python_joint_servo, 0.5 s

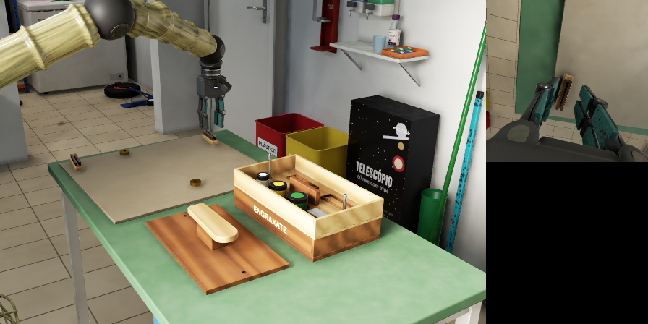R joints 115 1 45 62 -44 -69 -51, 906 79 81, -2 -1 -100, -100 -5 2, 39. Torso joints 526. Camera 291 -1533 633, 38 85 -37, 91 -41 0
arm.servo_j([2.001, 0.015, 0.783, 1.087, -0.763, -1.208, -0.893])
arm.gripper.move(0.039)
torso.move(0.526)

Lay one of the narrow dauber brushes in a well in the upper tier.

arm.servo_j([1.985, -0.013, 0.789, 1.058, -0.763, -1.207, -0.884])
